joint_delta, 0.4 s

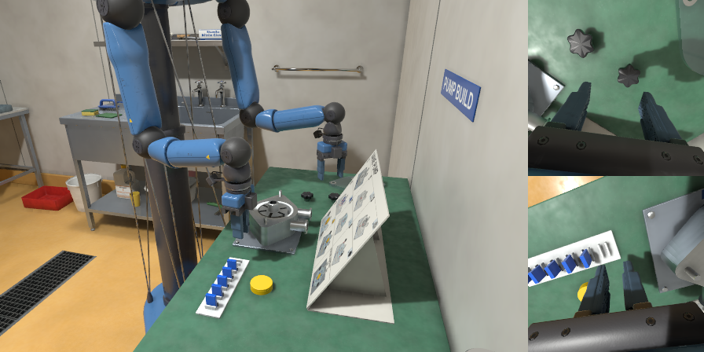R joints -5 0 101 1 -101 -10, 437 -183 101, 0 2 -100, -25 97 1, 22. L joints 10 4 99 0 -102 -46, 456 284 114, 1 0 -100, 58 81 0, 66. Torso joints 819. Base. Camera 995 -783 596, -57 72 -38, 79 62 -2

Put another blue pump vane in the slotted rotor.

R577515424491560345500 B500500500
